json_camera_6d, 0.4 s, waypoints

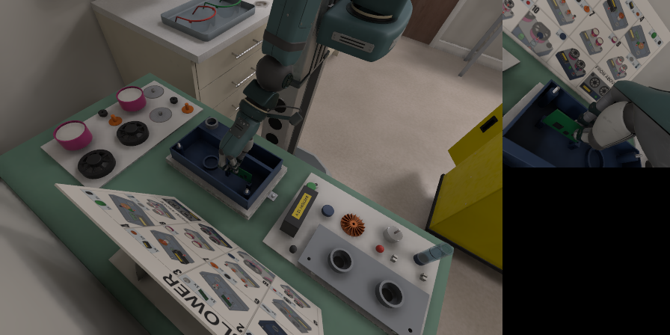R -42 -3 599, -12 58 81, -67 55 -50, 0, tips 15 39 124, 24 50 125, 6 53 126. Base. Camera 563, 6 -58 -81
{"arm": {"position": [-0.042, -0.003, 0.599], "rotation": [0.735, 0.599, -0.318, -0.667, 0.554, -0.498], "gripper": 0.000, "thumb": [0.015, 0.039, 0.124], "index": [0.024, 0.050, 0.125], "middle": [0.006, 0.053, 0.126]}, "base": [0.000, 0.000, 0.000]}

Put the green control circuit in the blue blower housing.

{"arm": {"position": [-0.048, -0.002, 0.600], "rotation": [0.732, 0.600, -0.323, -0.671, 0.551, -0.496], "gripper": 0.000, "thumb": [0.017, 0.053, 0.119], "index": [0.023, 0.048, 0.124], "middle": [0.006, 0.048, 0.124]}, "base": [0.000, 0.000, -0.001]}
